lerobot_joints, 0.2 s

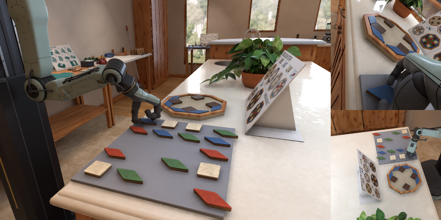R joints 6 -12 121 27 -84 -45, 443 69 927, -1 0 -100, 73 68 -1, 22, tips 22 28 129, 22 85 130, 8 53 89, -13 49 80. Torso joints 772. Base. Camera 692 -722 1297, -20 91 -36, 98 20 -3
{"j1.pos": 5.6, "j2.pos": -11.6, "j3.pos": 121.0, "j4.pos": 26.8, "j5.pos": -84.1, "j6.pos": -45.0, "grip.pos": 19, "thumb_x.pos": 22.2, "thumb_y.pos": 27.8, "thumb_z.pos": 128.8, "index_x.pos": 22.4, "index_y.pos": 84.5, "index_z.pos": 130.5, "middle_x.pos": 7.9, "middle_y.pos": 52.6, "middle_z.pos": 89.2, "ring_x.pos": -13.3, "ring_y.pos": 48.6, "ring_z.pos": 79.6, "t1.pos": 772.0, "forward.pos": 0.0, "left.pos": 0.0, "turn_left.pos": 0.0}

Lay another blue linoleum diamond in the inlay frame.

{"j1.pos": 5.6, "j2.pos": -11.6, "j3.pos": 121.0, "j4.pos": 26.7, "j5.pos": -84.0, "j6.pos": -45.0, "grip.pos": 17, "thumb_x.pos": 22.2, "thumb_y.pos": 30.2, "thumb_z.pos": 128.5, "index_x.pos": 23.0, "index_y.pos": 80.7, "index_z.pos": 130.3, "middle_x.pos": 7.9, "middle_y.pos": 52.7, "middle_z.pos": 89.2, "ring_x.pos": -13.3, "ring_y.pos": 48.6, "ring_z.pos": 79.7, "t1.pos": 772.1, "forward.pos": 0.0, "left.pos": 0.0, "turn_left.pos": 0.0}
